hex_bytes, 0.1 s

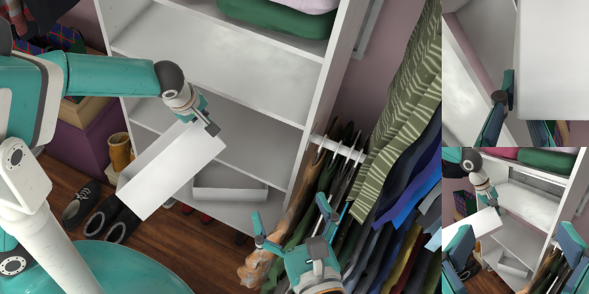R 117 664 334, -24 7 97, 96 -15 25, 96. L -30 865 659, 29 92 28, -74 40 -54, 2. Camera 1937, 1 83 56, 100 -1 0

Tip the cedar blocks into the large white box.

8008008008008008000007BC86889D7CB86D6A7FFC
